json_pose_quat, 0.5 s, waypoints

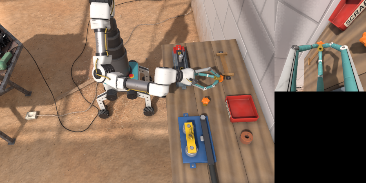R 593 -555 920, 92 16 -37, -36 -6 -93, 16, tips 0 -13 199, 12 8 198, -12 8 198. Base. Camera 294 -1316 1865, -8 60 -80, 99 0 -11
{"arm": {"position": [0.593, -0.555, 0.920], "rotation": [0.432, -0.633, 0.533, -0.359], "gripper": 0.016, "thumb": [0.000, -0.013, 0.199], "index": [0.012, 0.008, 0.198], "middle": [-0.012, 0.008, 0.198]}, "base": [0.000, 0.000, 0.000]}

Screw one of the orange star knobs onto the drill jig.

{"arm": {"position": [0.613, -0.552, 0.891], "rotation": [0.432, -0.630, 0.533, -0.364], "gripper": 0.001, "thumb": [0.001, 0.000, 0.195], "index": [-0.011, -0.004, 0.188], "middle": [0.013, -0.003, 0.187]}}
